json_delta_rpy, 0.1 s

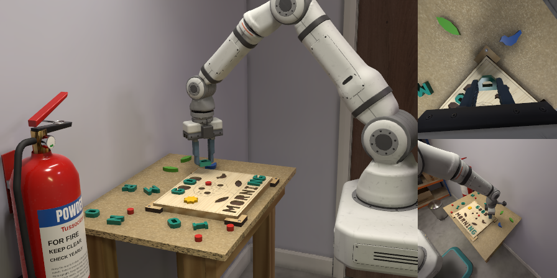R 586 -147 64, 0 1 -100, -76 -65 0, 35. Base. Camera 92 1282 579, 30 -91 -29, -95 -31 -3

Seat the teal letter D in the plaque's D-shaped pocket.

{"arm": {"position": {"x": 1.6, "y": 9.3, "z": -0.4}, "rotation": {"roll": 0.0, "pitch": 0.0, "yaw": -8.4}, "grip": 0.00}}
